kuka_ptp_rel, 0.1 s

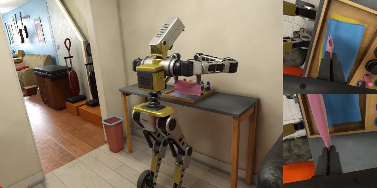R joints 84 41 -79 120 93 -99 -14, 354 -130 147, -5 0 -100, 100 5 -5, 3. L joints 84 30 -79 118 -88 99 0, 340 72 147, -5 -1 -100, 100 4 -5, 3. Torso joints 378. Base. Camera -1127 -948 598, 68 67 -29, 68 -73 -9

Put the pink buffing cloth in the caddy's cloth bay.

R: PTP_REL {A1 -0.14, A2 -2.15, A3 -0.37, A4 0.96, A5 -0.35, A6 0.21, A7 4.80}
R: GRIP(0.0)
L: PTP_REL {A1 -0.31, A2 2.07, A3 -0.08, A4 1.64, A5 -0.07, A6 0.30, A7 -1.69}
L: GRIP(0.6)
